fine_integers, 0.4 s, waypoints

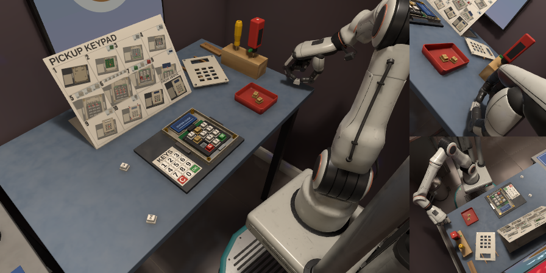R 447 -330 893, 9 4 -100, 88 46 10, 2, tips 25 49 155, 26 83 157, 9 62 93, -14 58 83, -30 58 75. Base. Camera -52 531 1542, 54 -43 -73, -61 -79 1
44737,-32973,89339,16000,26407,1244,227,2463,4858,15482,2594,8268,15687,942,6162,9308,-1382,5818,8322,-3039,5806,7506,0,0,0

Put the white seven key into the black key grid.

44766,-33002,89621,16014,26432,1261,0,2548,5708,15122,2755,7466,15315,943,6389,8920,-1474,6065,7942,-3031,5879,7303,10,-9,-1
